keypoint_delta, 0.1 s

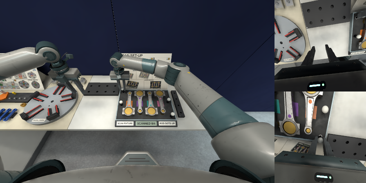R -117 555 489, 0 100 0, -100 0 0, 23. L -370 448 372, 0 100 0, 100 0 0, 46. Base. Head 0 50. Camera 601, 0 77 64, 100 0 0

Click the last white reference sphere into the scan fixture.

R500502500477500500523500500 L500500500 B500500500 E499500
